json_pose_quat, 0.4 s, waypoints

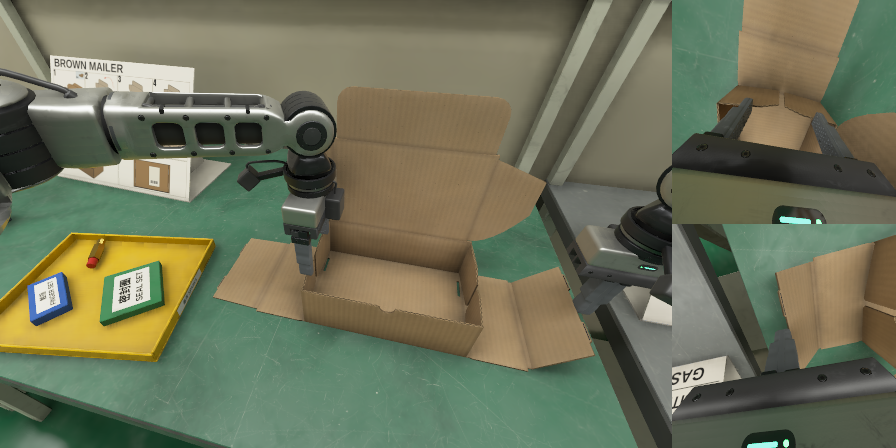R 436 -284 74, 0 4 -100, 3 100 4, 0. L 456 119 90, 2 0 -100, 100 -4 2, 84. Base. Head 11 41. Camera 120 16 444, 74 15 -66, 20 -98 0
{"right": {"position": [0.436, -0.284, 0.074], "rotation": [0.000, 0.017, 1.000, 0.020], "gripper": 0.000}, "left": {"position": [0.456, 0.119, 0.090], "rotation": [0.005, 0.721, 0.693, 0.006], "gripper": 0.084}, "base": [0.000, 0.000, 0.000], "head": [0.201, 0.722]}

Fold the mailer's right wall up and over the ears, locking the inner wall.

{"right": {"position": [0.438, -0.234, 0.061], "rotation": [0.001, 0.013, 0.990, 0.143]}, "left": {"position": [0.454, 0.119, 0.079], "rotation": [0.000, 0.721, 0.693, 0.002]}}
